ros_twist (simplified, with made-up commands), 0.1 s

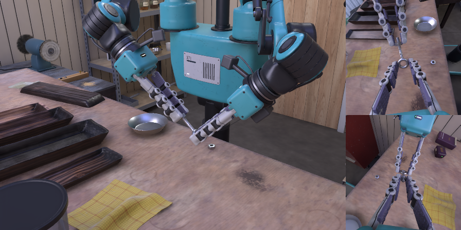R 613 345 140, -18 68 -71, 96 27 2, 15. L 597 407 100, 19 -68 -71, -97 -26 0, 30. Camera 1123 827 443, -66 -63 -41, -68 73 -3

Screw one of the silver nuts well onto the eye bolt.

right_twist: {linear: {x: -0.008, y: 0.042, z: -0.040}, angular: {x: -0.15, y: 0.57, z: -0.59}}
right_gripper: {position: 0.000}
left_twist: {linear: {x: 0.000, y: 0.000, z: 0.000}, angular: {x: 0.00, y: 0.00, z: 0.00}}
left_gripper: {position: 0.020}
